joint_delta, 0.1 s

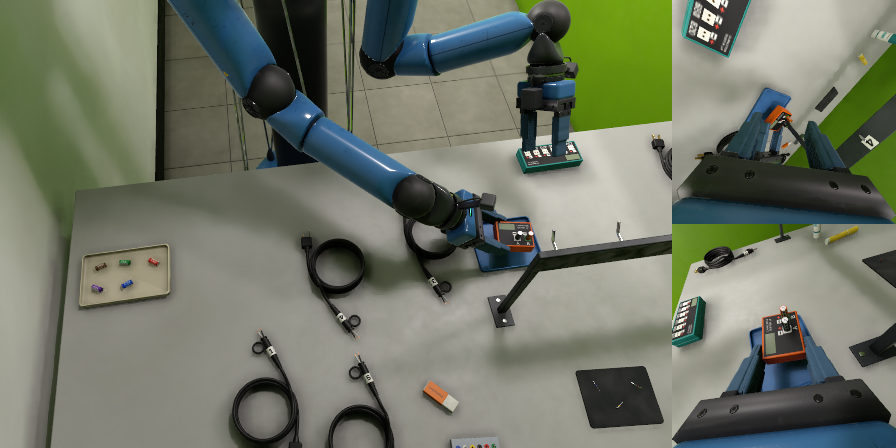R joints -51 31 54 41 -42 128, 439 374 55, 10 81 -58, 99 -12 -1, 54. L joints 71 -11 135 39 -101 -119, 311 463 157, 66 4 -75, 66 43 61, 60. Torso joints 699. Base. Camera 907 10 991, -48 5 -87, 9 100 1

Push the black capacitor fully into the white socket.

R500502491506505491490 L499500500499500500500 B500500500
